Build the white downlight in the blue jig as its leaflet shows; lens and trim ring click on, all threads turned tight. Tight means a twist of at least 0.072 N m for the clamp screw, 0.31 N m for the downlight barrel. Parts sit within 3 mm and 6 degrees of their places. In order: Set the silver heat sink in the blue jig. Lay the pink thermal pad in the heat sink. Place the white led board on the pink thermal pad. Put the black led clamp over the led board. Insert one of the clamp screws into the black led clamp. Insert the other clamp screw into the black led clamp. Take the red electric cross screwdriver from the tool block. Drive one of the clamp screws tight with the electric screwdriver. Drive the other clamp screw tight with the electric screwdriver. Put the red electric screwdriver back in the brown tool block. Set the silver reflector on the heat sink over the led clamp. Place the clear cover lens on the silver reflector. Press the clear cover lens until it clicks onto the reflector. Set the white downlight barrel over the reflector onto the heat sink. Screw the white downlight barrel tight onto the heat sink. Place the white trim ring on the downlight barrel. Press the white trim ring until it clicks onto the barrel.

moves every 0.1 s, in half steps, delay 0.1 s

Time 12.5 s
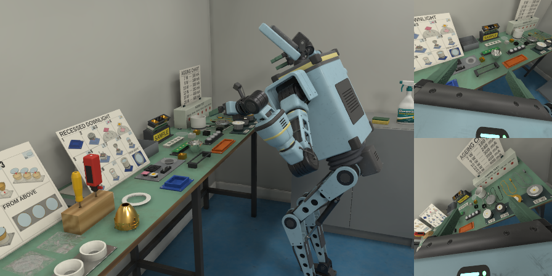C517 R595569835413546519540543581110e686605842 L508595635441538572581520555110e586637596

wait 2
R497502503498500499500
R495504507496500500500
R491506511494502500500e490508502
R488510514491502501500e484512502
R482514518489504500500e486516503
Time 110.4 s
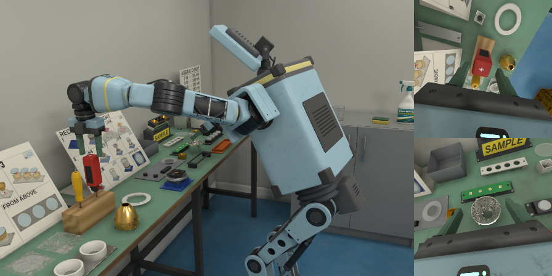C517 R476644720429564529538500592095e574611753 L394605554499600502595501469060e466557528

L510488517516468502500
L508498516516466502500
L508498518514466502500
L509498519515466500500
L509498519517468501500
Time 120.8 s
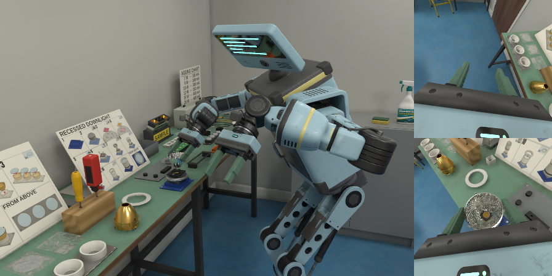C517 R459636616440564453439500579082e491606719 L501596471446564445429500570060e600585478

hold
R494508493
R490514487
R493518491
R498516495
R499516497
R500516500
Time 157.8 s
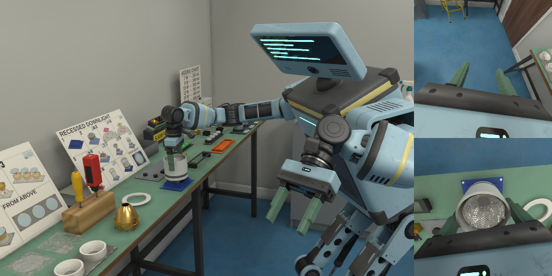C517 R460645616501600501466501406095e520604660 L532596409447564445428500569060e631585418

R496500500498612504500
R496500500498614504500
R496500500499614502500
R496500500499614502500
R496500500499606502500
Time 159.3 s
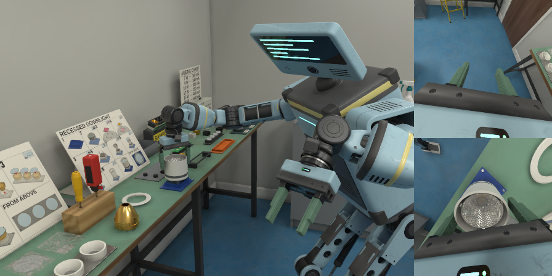C517 R459645616500600500419500441106e520606659 L532596409447564445428500569060e631585418

R500500500500388500500
R500500500500388500500
R500500500502388501500e500486506
R500500500502388501500
R500500500500386500500
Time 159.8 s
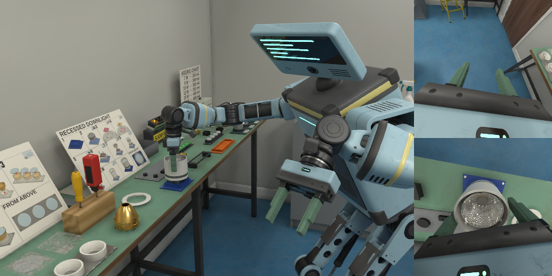C517 R459645616500600500510500401106e520603661 L532596409447564445428500569060e631585418

R500500500500388500500
R500500500500388500500
R500500500502388501500e497488501
R500500500502388501500
R500500500500388500500
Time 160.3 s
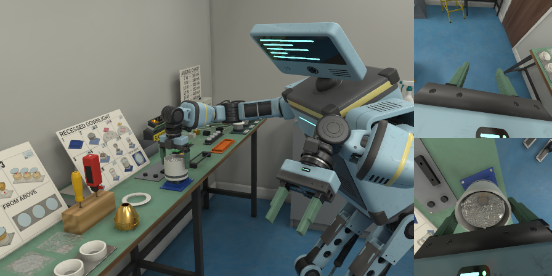C517 R459645616500600500591500459106e520601661 L532596409447564445428500569060e631585418

R500500500500388500500
R499500502502386501500e500488504
R500500500502386501500
R500500500500388500500
R500500500500388500500
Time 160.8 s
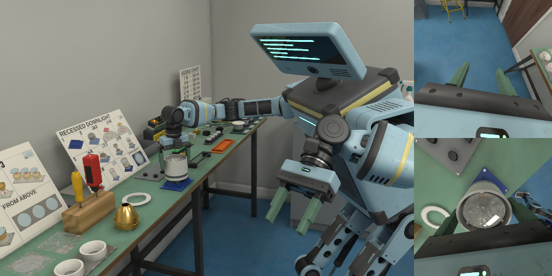C517 R459645616500600500581500558106e520598662 L532596409447564445428500569060e631585418

R500498500500388500500
R500498500500386500500e499490502
R500500500502386501500
R500502500502388501500
R500502500500396500500
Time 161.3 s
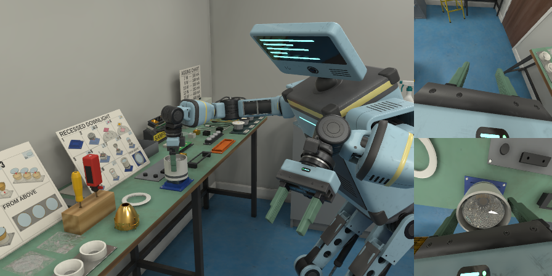C517 R459645616500600500491500600106e520597662 L532596409447564445428500569060e631585418

R500500500500434500500
R500500500500476500500
hold
hold
R500500500500500500480
R500500500500508500500
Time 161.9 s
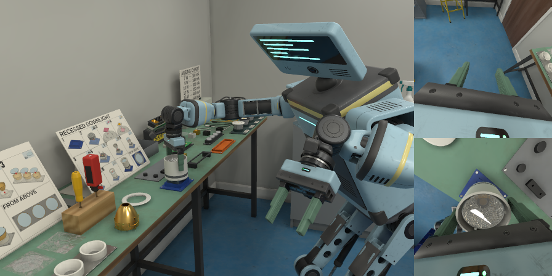C517 R459645616500600500453500588106e520597662 L532596409447564445428500569060e631585418

R500500500500542500500e501494503
R500500500500578500500
R501500498500594500500
R501500498500598500500
R501500498498600499500
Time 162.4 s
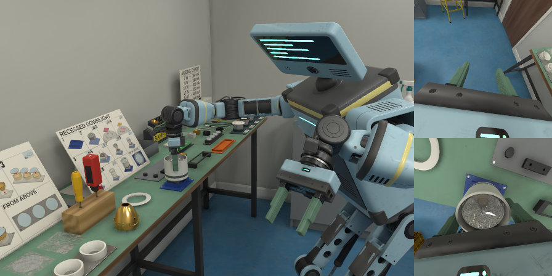C517 R459645616500600501498499600095e520596662 L532596409447564445428500569060e631585418

R501500498498598499500
R500500496498598499500
R500500496497594501500e500500500
R500500496497572501500
R500500496497548501500
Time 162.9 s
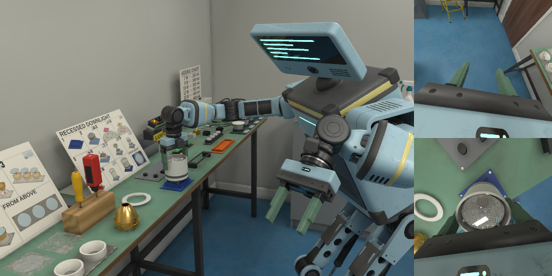C517 R459646616500600501578499563095e520598662 L532596410447564445428500569060e631585418

R498500495497538501500
R499500493497534501500
R499500493497534501500
R498500495497534501500
R498500495497536501500
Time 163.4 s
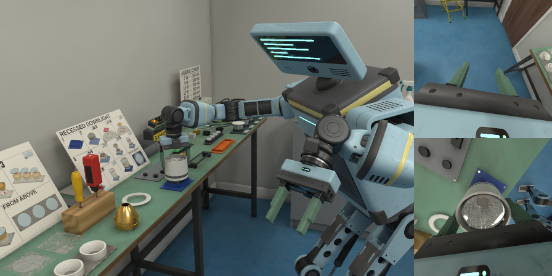C517 R459646617501600501595499530095e520599662 L532596410447564445428500569060e631585418

R498500495497534501500
R496500494497526501500
R500500500500496500500
hold
hold
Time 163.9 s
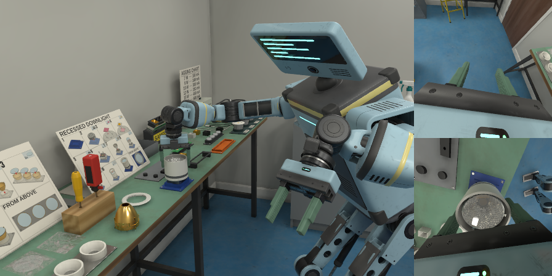C517 R459646616501600501599499511095e520599661 L532596409447564445428500569060e632585418

hold
hold
R498500499500498500515
hold
hold
R500500500500498500500
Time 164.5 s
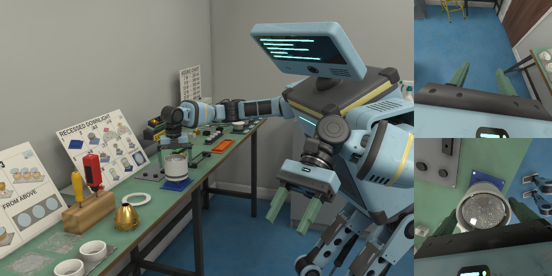C517 R459646616501600501599499513110e520599661 L532596409447564445428500569060e632585418

R500498500
R502482501
R500464500
R499444497502498501500
R497434492502494501500
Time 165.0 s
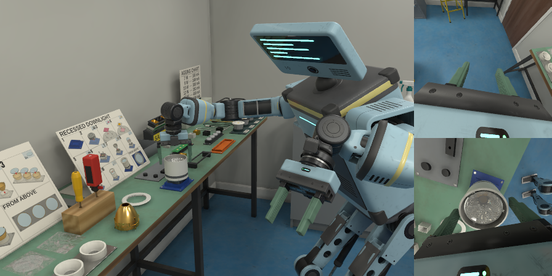C517 R459640616501600501599499514110e520598661 L532596409447564445428500569060e631585418

R490442476507486505500
R481462457512476507460
R476476449514468508460
R476482449514466508460
R476488453515466511460
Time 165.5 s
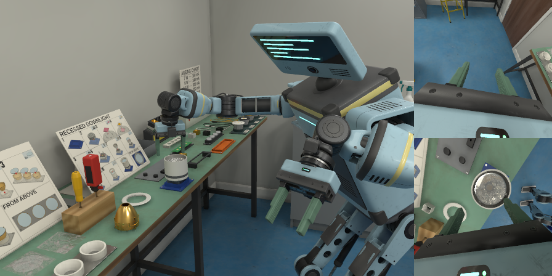C517 R455629607495599509594502533082e515591653 L532596409447564445428500569060e631585418

R477494456515468511460
R477498456513466510470
R476502458513466510500
R479506463515468511500e493488469
R480512466515468511500
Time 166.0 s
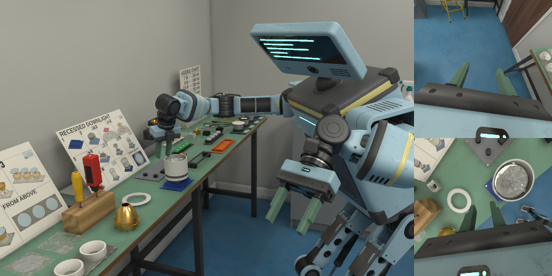C517 R449628596482597519579503561031e511588641 L532596409447564445428500569060e631585418

R478518469513468510500
R478522469513466510500
R477526471511466511500
R477530471507466514500
R477532473506466518500
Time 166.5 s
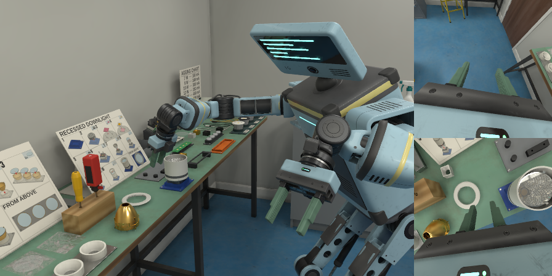C517 R443633587466591522556501583031e510589635 L532596409447564445428500569060e631585418

R477534473504468517500
R477534473504468517500
R475534470504466517500
R477532471504466517500
R475530470502468516500
